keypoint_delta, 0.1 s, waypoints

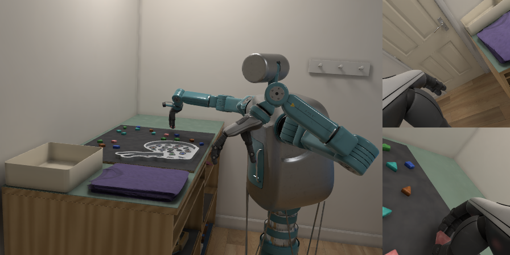R -86 492 2344, 0 100 0, -18 0 98, 23, tips 15 27 124, 24 65 125, 6 65 125. L 144 326 1125, 0 100 0, 99 0 16, 96, tips 15 12 123, 21 -106 124, 4 -106 125. Base. Camera 1406, 1 21 98, 100 -5 0

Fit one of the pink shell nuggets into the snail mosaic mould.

R491473364504500514500500483t500502499i500499500m500497499 L500500500
